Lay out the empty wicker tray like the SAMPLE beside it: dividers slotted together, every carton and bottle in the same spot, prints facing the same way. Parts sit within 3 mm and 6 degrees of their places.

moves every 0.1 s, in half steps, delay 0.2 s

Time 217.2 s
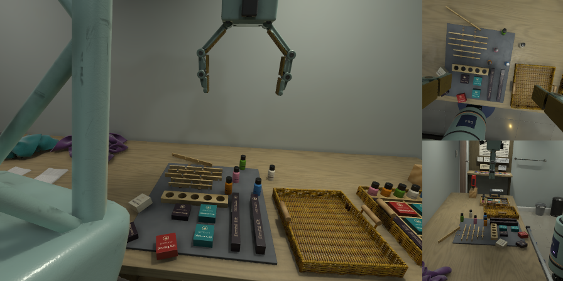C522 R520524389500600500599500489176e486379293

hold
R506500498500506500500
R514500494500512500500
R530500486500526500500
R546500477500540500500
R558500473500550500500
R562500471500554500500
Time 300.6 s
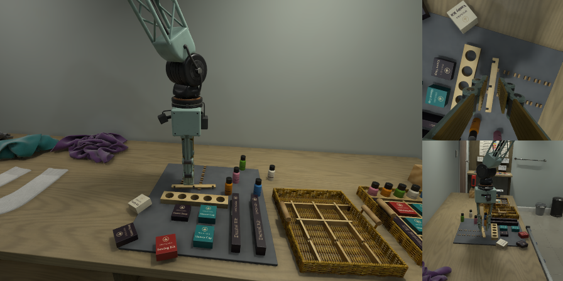C522 R483597402500600500498500600026e433418351

R500514500
R500504500
R500500500500500500483
hold
hold
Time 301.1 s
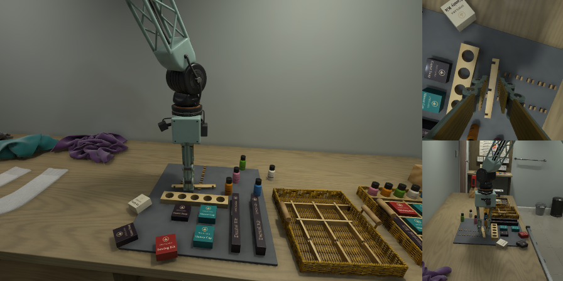C522 R483601402500600500498500600026e435420353

hold
hold
hold
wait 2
R500488500
R502476506
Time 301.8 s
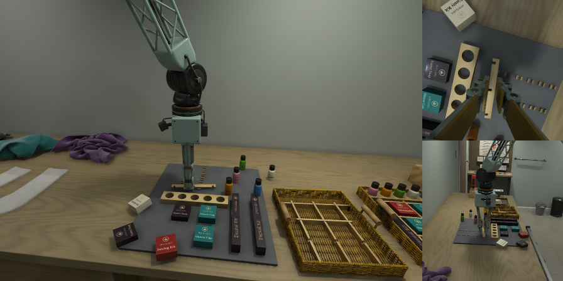C522 R483600402500600500498500600015e435420353

R510472526500502500500
R521478550500504500500
R529488574498506502500
R535496589500508500500
R539502599502508498500
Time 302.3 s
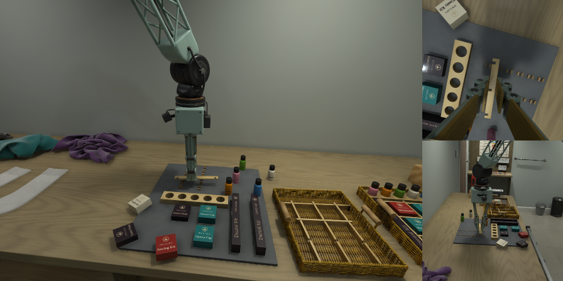C522 R486594411499600499500501600015e434421355

R540502601504508498500
R539500599504508498500
R539504597504508498500
R535510587504508498500
R529518574504506496500
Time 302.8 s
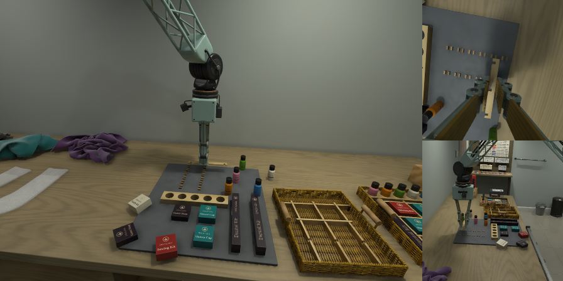C522 R497594437498600498508502600015e439436369

R519524548
R510526524
R504518508
hold
R500500498502502500500
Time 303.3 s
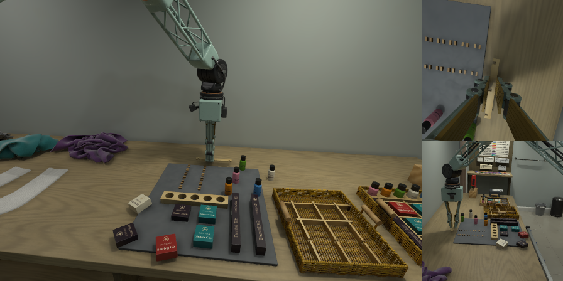C522 R501600449500600499511501599015e441445376

hold
R500500500
hold
R500504500
R498508500500498500500
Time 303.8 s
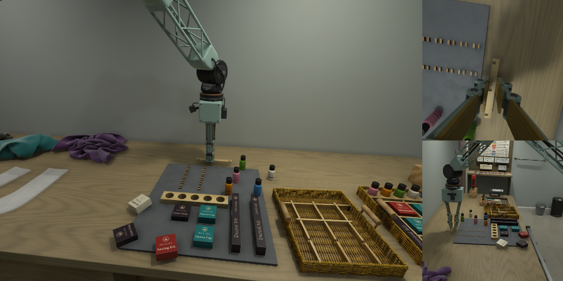C522 R501599449500600500512500599015e441444376

R498512500
R500510500
R500512500
R500510500500500500510
R500506500500500500509
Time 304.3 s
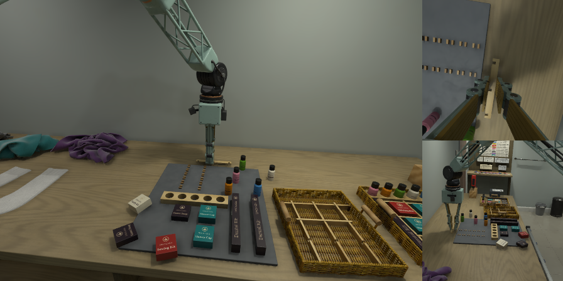C522 R501603449500600499511501599015e442446376

R500502500
hold
hold
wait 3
R500484500
R500470500500502500500
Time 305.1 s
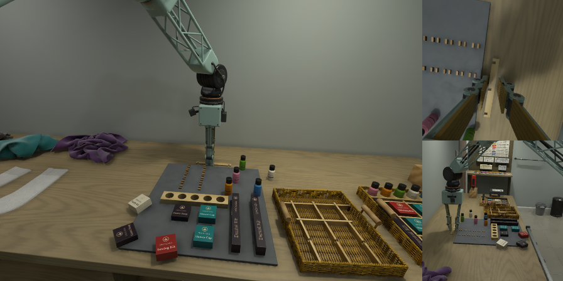C522 R501603449500600499511501599024e442446377

R502460502500506500500
R502464502500512500536
R502476504500522500500
R504490506500530500500
R504502508500536500500
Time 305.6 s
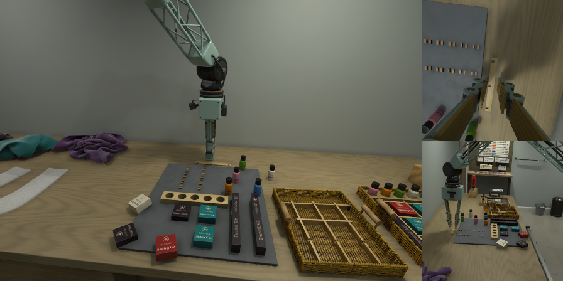C522 R501595449500600500517500598024e440442374

R504502506500536500500
R502498506500536500500
R504502506500536500500
R504500506500536500500
R504500506500536500500
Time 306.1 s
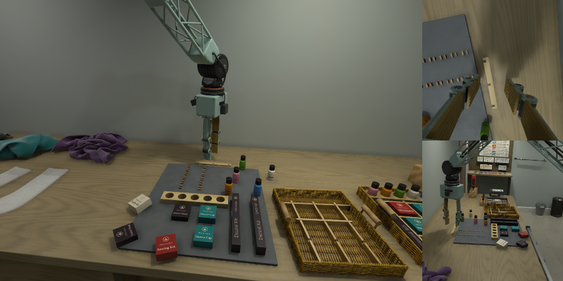C522 R502595451500600500549500587060e441444375

R504500506500536500500
R504500506500536500500
R504500506500536500500
R504502506500536500500
R504502506500536500500
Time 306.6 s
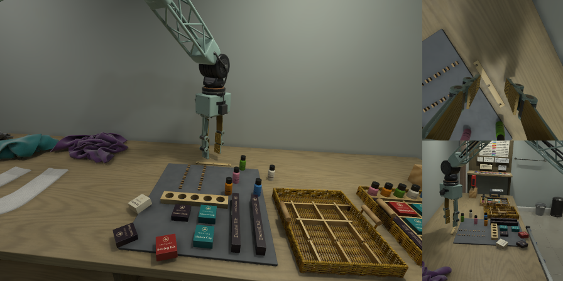C522 R503595452500600500575500566060e441445376

R504500506500536500500
R502498506500536500500
R502500506500538498500
R504500506500536498500
R504500506500536500500
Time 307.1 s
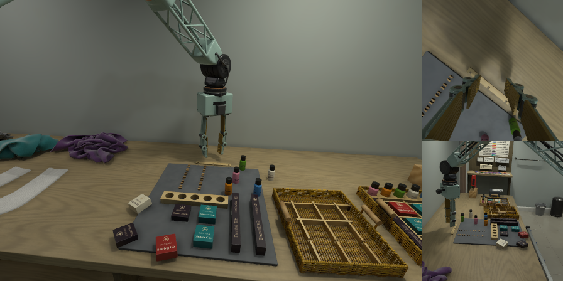C522 R504595454500600500595500533060e442447377

R504500506500536500500
R504502508502536500500
R504508506502534500500
R504514504500530500500
R502522504500520500500
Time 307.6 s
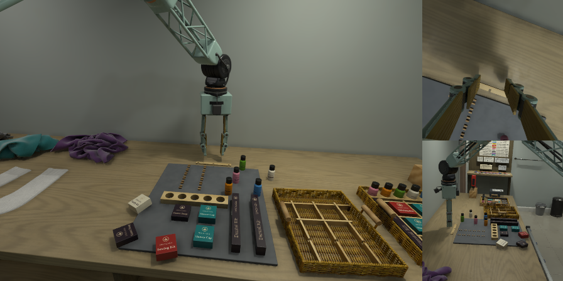C522 R505595455500600500600500503060e442448378

R500522502500512500500
R500514500
R500504500
hold
hold
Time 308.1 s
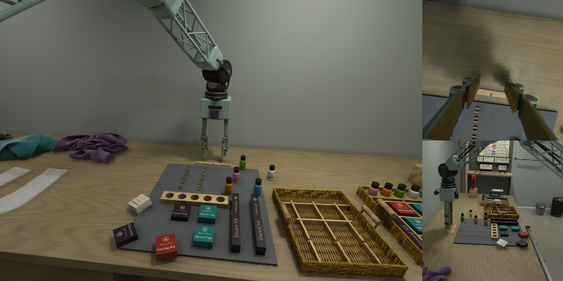C522 R506600456499600500599501489060e443451379

R500510502
R500520504
R500522504
R500512500
R500504492
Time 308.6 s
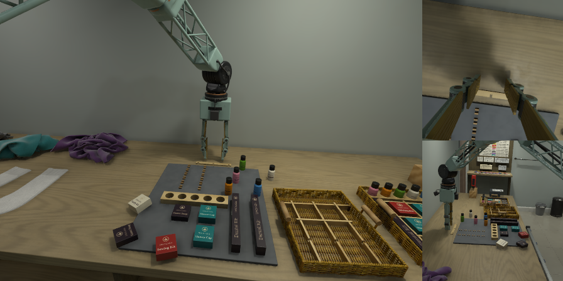C522 R506602457499600500599501489060e444453380

R498502484
R498500480
R498498478
R498500476
R498500478
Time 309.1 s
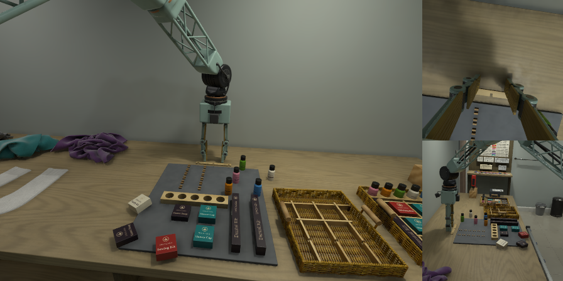C522 R505603453500600500599500489060e444450378

R498502484
R500500492
R500498496
R500500496
R500498496
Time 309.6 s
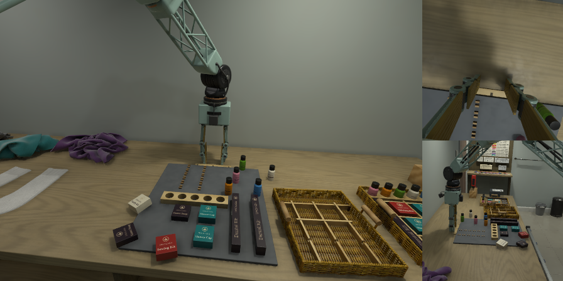C522 R505603449500600500599500489060e444448376

R500496498
R500494498
R500494496
R500494494
R500494494
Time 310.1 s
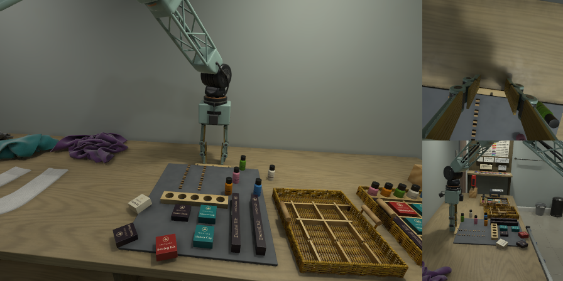C522 R505602449500600500599500489060e444447376

R500494494
R498494492
R498496490
R500498490
R500500492
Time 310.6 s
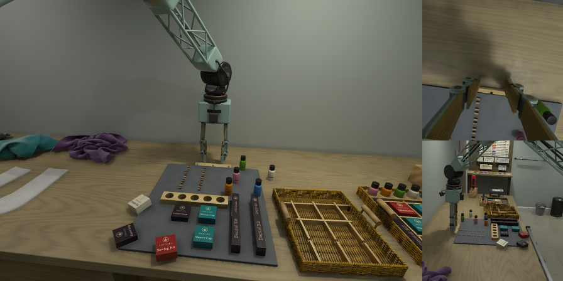C522 R504600448500600501599500489060e443445375

R500500492
R500500492
R500500492
R498500492
R498500494
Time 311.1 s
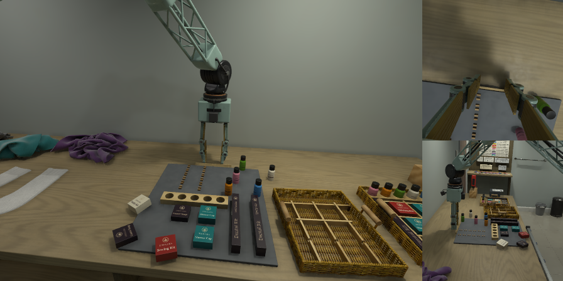C522 R505599446500600500599500489060e443444374

R500500496
R500500496
hold
R500498498
R500492500
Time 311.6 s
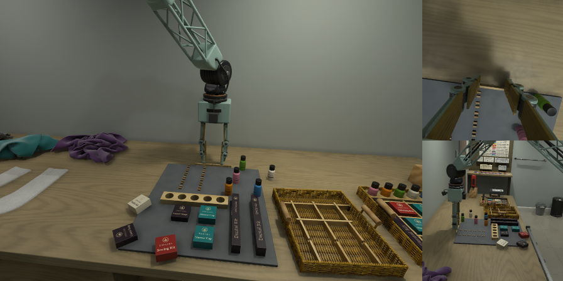C522 R504599444500600500599500489060e443443373

R500484500
R500470502
R500460504
R500468504
hold
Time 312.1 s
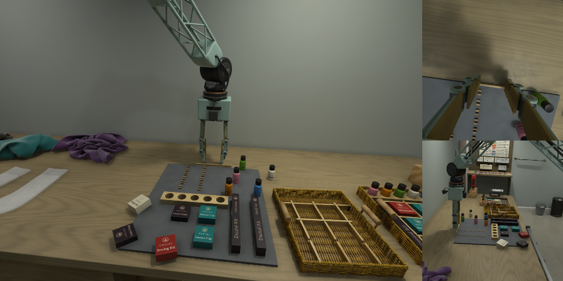C522 R504593444500600500599500489060e442440371

hold
hold
R500500498500506500500
R502500498500512500460
R502500498500520500460
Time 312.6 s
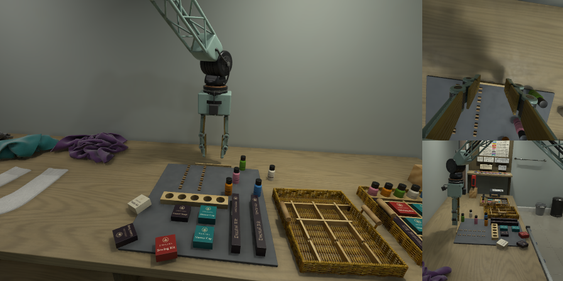C522 R504592445500600500599500487060e441440371

R504500498500528500460
R504500496500534500460
R504500496500536500470
R504500496500536500500
R504500498500536500500
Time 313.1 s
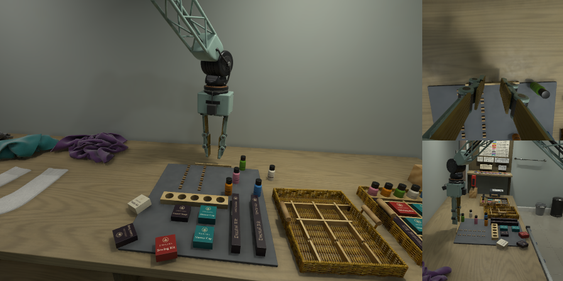C522 R505592444500600500594500465023e442440371

R504500498500536500500
R504500496500536500500
R506500496500536500500
R506500496500536500500
R504502498500536500500
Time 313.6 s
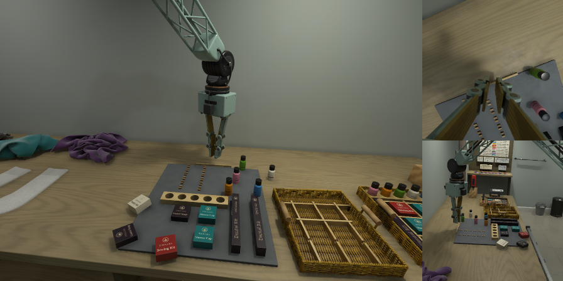C522 R506592443500600500574501433014e443440370

R504502496500536500500
R504502496500536500500
R506504496500536500500
R504504498498536500500
R504504496498536500500
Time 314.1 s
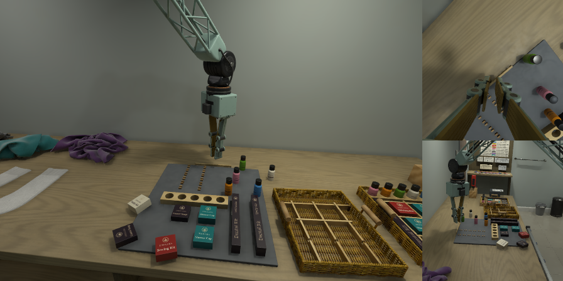C522 R507592442500600501550501413014e443440370

R504506496500536500500
R506506496500536498500
R506506498500534500500
R504504498500534500500
R504504496500534500500
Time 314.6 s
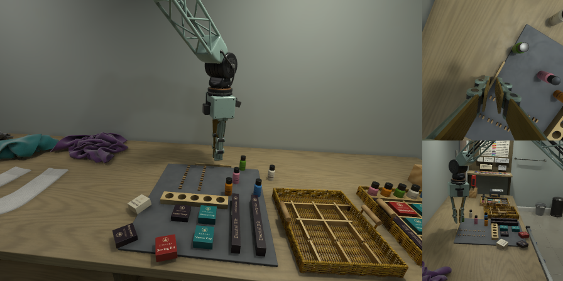C522 R509594441500600500518500402014e444441370

R502502498500532500500
R504500498500524500500
R502500498500516500500
hold
hold
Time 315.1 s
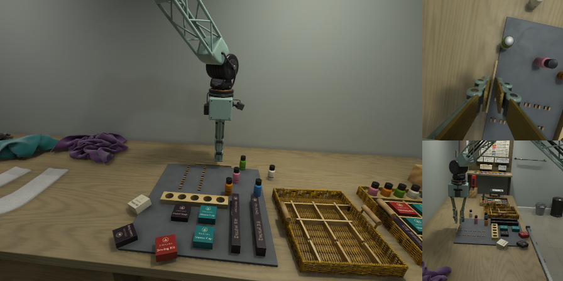C522 R510594441500600500491500400014e445442369

hold
R502512500
R502526500
R500532500500502500500
R500526498
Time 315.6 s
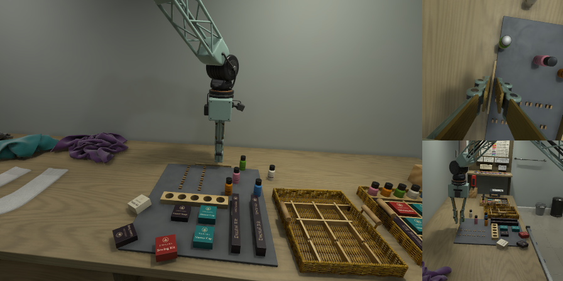C522 R510597441500600500489500401014e446443370

R500518498
R500512500
hold
hold
R500500500500500498486
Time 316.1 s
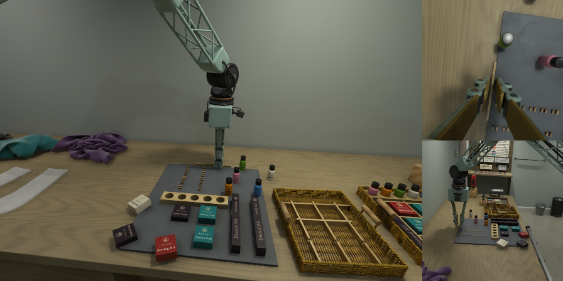C522 R510601440500600500488500401014e447445371

R500502500
hold
hold
hold
hold
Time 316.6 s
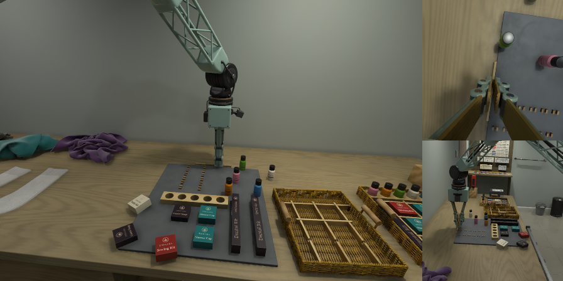C522 R510602440501600500488500401003e447445371

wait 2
R500484500
R500464498
R502430496
R508412492
R520412474500498502500
R537434451
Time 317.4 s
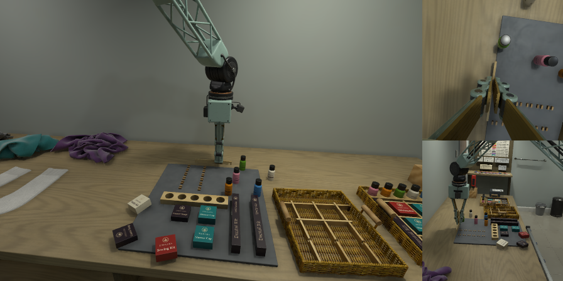C522 R510592440501600500488501401003e443438367

R553464429
R563486417498500502500
R567500413498498502500
R567500413
R567500411498498498500
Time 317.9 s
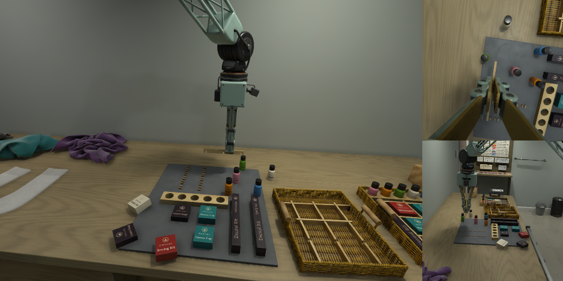C522 R522579424500600501490501401003e450432354

R567500411
R567500413498498498500
R567500413
R567500413
R567500411498498498500
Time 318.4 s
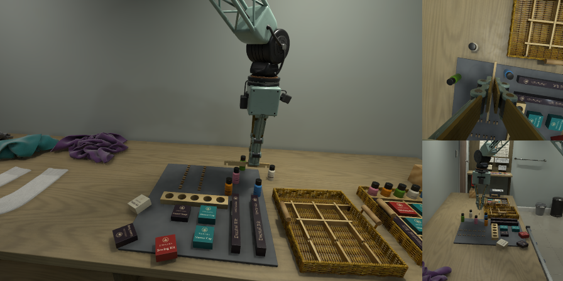C522 R540579400499600501492501400003e460432341

R567502413
R567502413
R567500413498498498500
R565498411
R567500411
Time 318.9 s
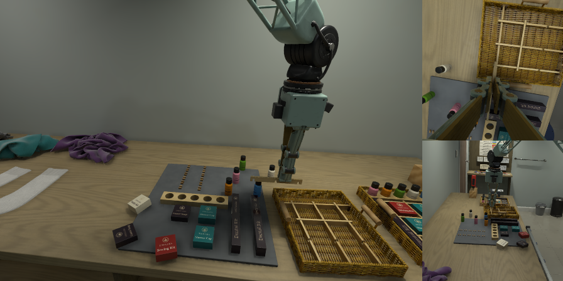C522 R559580377499600501493501400003e470435328

R567502413498498498500
R565514415
R561528419
R553550431
R539566447
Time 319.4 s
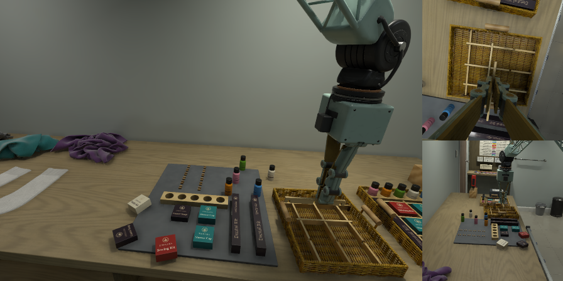C522 R578582352499600501495501400003e481442316

R522558472
R508538492498498496500
R500516500
hold
hold
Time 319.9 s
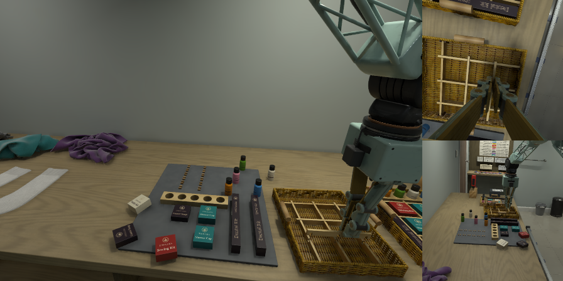C522 R583594344499600500495500400003e487449313

hold
hold
R500504500500502500500
R502506500
R502510500
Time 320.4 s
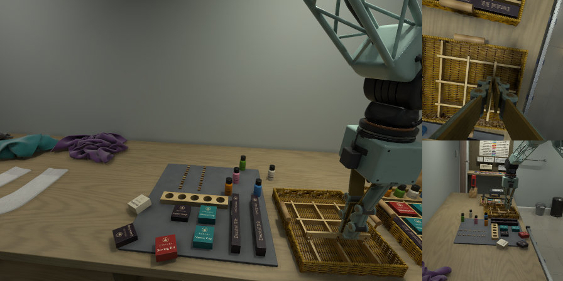C522 R583594344500600500495500400003e487449314

R502510500
R502512500
R500510500
R500510500
R500510500
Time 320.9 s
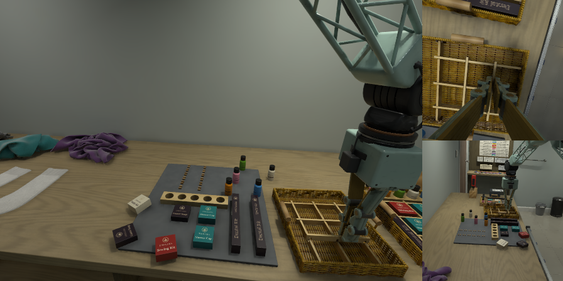C522 R584597344500600500495500400003e488451314

R500512502
R500512502
R500508500
R500504498500500500510
R500502500500500500507
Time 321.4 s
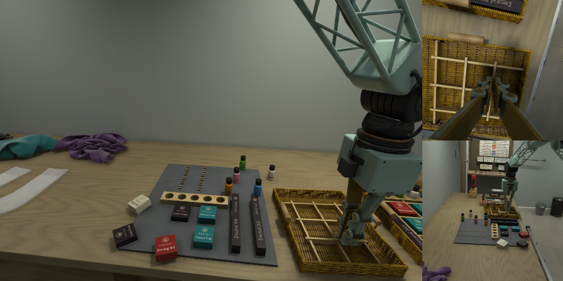C522 R584600344500600500495500400003e489452314

hold
hold
hold
hold
R500484500
R496464500500502500540
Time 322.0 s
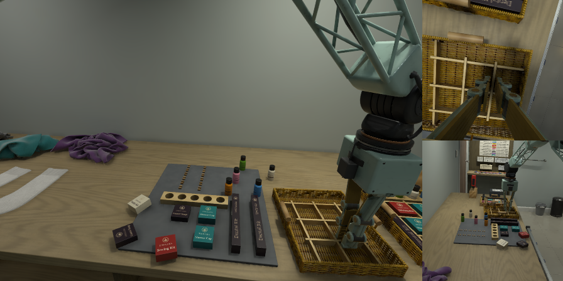C522 R584600344500600500495500400013e489452314

R480436506500510504540
R460422517502520510540
R432432527502532516540
R412454533504540522534
R401480539506546526500
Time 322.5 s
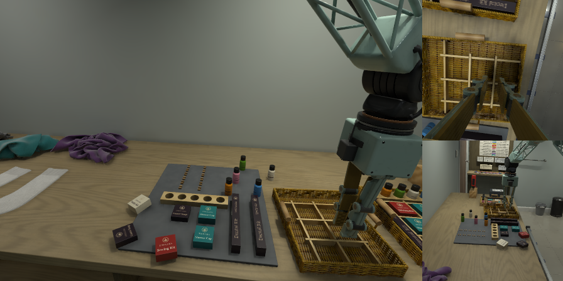C522 R576585347495600502480501402046e482442314

R397494540510550528500
R395500542514550528500
R395500542516550526500
R395500542518550524500
R395500542520552524500
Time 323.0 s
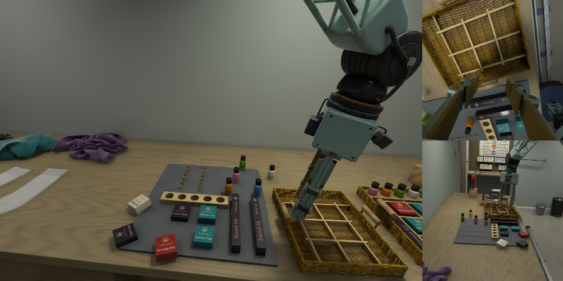C522 R551582357481597514443501418065e474433313

R395500542522552522500
R395504542524550520500
R399508542524546516500
R407514537524544514500
R416518533522540512500
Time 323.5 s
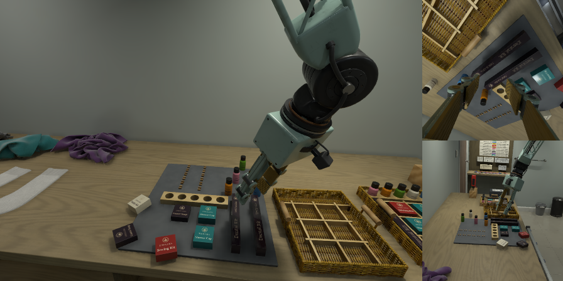C522 R521583369480588543410501456065e464420308

R428518527520536508500
R434518527518532506500
R436516525516528506500
R440514523514526504500
R444512521514526502500
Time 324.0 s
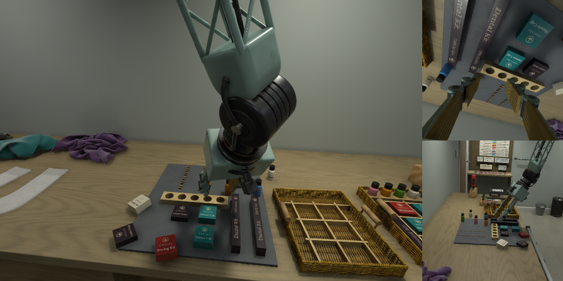C522 R504587376492579561401501486065e458416307

R448512519514526502500
R454512517512522502500
R464508513508516500500
R482504506
R494502502502500502500
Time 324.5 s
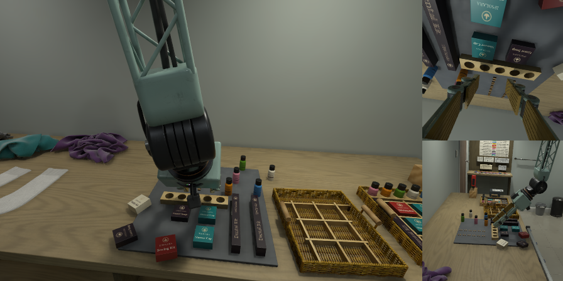C522 R490590381507572569400501509065e456415312

hold
hold
R498512498
R498526498
R498534498
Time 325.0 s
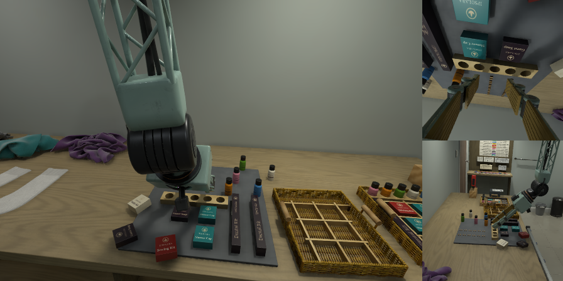C522 R489591381508571570401500511065e458416312

R498532498
R500522500
R500510500
hold
R500500500
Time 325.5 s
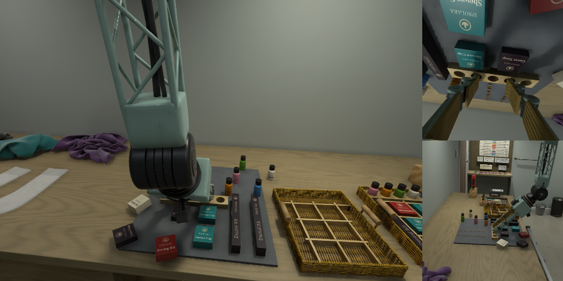C522 R488598381507571570401500510065e463422314

R500500500500500500476
hold
hold
hold
hold
hold
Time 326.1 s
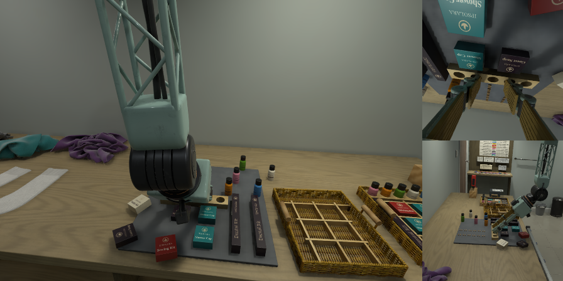C522 R488598381507571570401500510052e463422314

hold
hold
R500486500
R502466500
R512436500
R530416502
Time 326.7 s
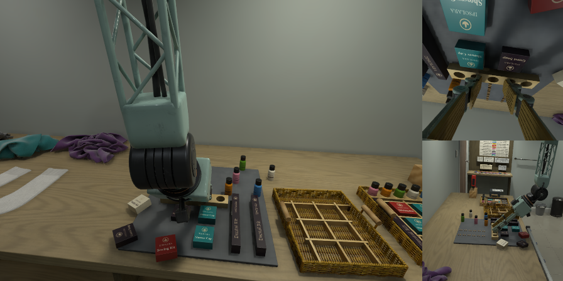C522 R489593381508571570401500511052e461419313

R556420501
R582440503500498500500
R600470505
R606486504502498498500
R610498504
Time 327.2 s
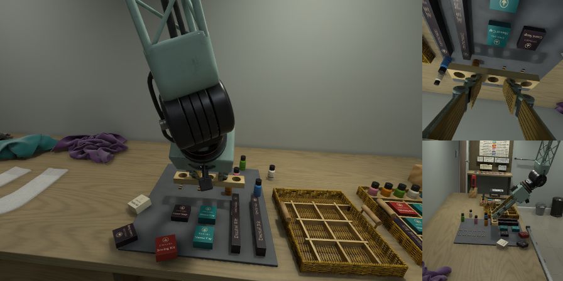C522 R505578382505572569400499509052e453411306

R610500502
R610500504502502496500
R610498504
R610500504502500498500
R608500506
